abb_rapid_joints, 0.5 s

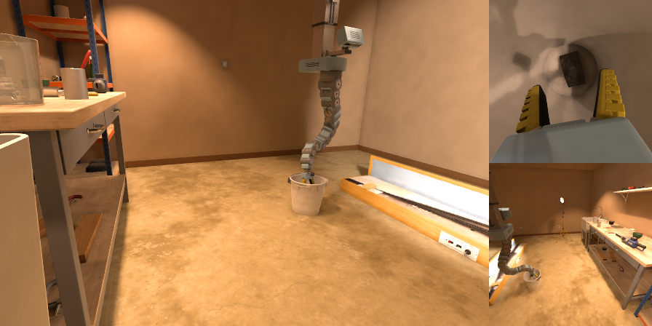R joints 78 -10 10 29 27 -27 -71, 170 -176 180, 18 0 -98, 2 -100 1, 87. Torso joints 124. Base. Camera 1631 -1503 929, -85 45 -27, 46 89 2
MoveAbsJ [77.8,-10.0,9.8,29.4,26.7,-27.5,-71.2], vmax, fine, tool0;
g_MoveTo 87.1;
Set_torso [123.8];
Set_base [0.0,0.0,0.0];

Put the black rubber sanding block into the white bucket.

MoveAbsJ [79.8,-10.1,9.8,30.1,26.8,-28.5,-71.9], vmax, fine, tool0;
g_MoveTo 87.0;
Set_base [0.0,-0.2,0.0];
